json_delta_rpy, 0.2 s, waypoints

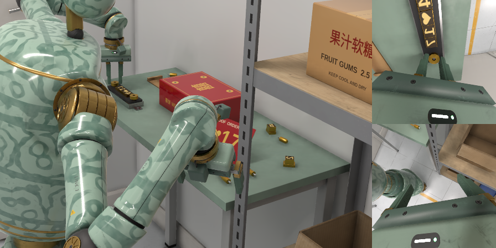R 324 -387 981, 32 43 -84, 80 -60 0, 110. L 331 607 847, -1 1 -100, -99 14 1, 27. Base. Camera -57 -1398 1581, 28 87 -40, 95 -30 2

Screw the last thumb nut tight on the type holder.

{"right": {"position": {"x": -0.1, "y": -0.6, "z": -0.2}}, "left": {"position": {"x": -0.7, "y": -1.3, "z": 1.5}, "rotation": {"roll": -0.5, "pitch": 0.2, "yaw": -16.0}, "grip": 0.00}, "base": {"forward": 0.0, "left": -0.1, "turn_left": 0.0}}
